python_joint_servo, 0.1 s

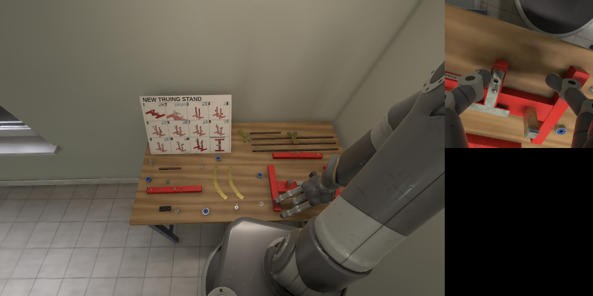R joints 24 23 1 147 -3 13 -144, 331 -116 75, -1 1 -100, -46 89 1, 74, tips 0 -50 176, 30 122 159, 0 48 178, -30 124 157. Torso joints 853. Base. Camera 9 172 859, 54 12 -83, 22 -98 0
arm.servo_j([0.423, 0.393, 0.016, 2.559, -0.057, 0.230, -2.517])
arm.gripper.move(0.074)
arm.move_thumb(0.000, -0.050, 0.176)
arm.move_index(0.030, 0.122, 0.159)
arm.move_middle(0.000, 0.048, 0.178)
arm.move_ring(-0.030, 0.124, 0.157)
torso.move(0.853)
base.move(0.000, 0.000, 0.000)

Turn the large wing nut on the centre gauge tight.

arm.servo_j([0.429, 0.353, 0.019, 2.560, -0.071, 0.275, -2.529])
arm.move_thumb(0.000, -0.050, 0.175)
arm.move_index(0.030, 0.126, 0.155)
arm.move_middle(0.000, 0.047, 0.179)
arm.move_ring(-0.030, 0.124, 0.158)
base.move(0.000, 0.000, 0.001)
